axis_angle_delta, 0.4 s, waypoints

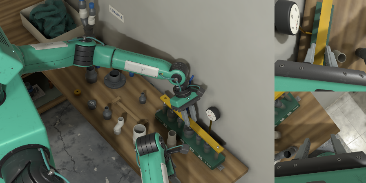R 526 -190 922, 41 -12 -90, -30 -95 -1, 55. L 726 17 875, 8 -42 -90, -98 -18 0, 25. Base. Camera 49 -854 2190, 31 61 -73, 89 -46 -1

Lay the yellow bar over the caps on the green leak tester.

right position: 0.0 0.0 0.0; gripper: 5.5
left position: -0.1 0.0 -0.4; rotation: -0.94 -0.27 -0.22 0.6; gripper: 0.0
base: 0.0 0.0 0.0
